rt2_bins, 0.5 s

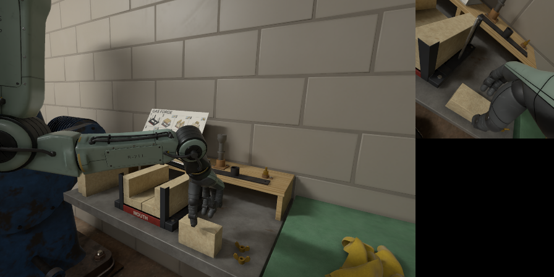R 429 -88 882, -10 -3 -99, 96 28 -10, 58, tips 20 18 149, 31 94 150, 8 95 150, -14 48 80. Base. Camera 27 -512 1222, 69 70 -17, 72 -70 4

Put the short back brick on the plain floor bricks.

0 127 129 119 128 128 128 128 128 128 128 128 128 128 128 128 128 128 128 128 128 128 128
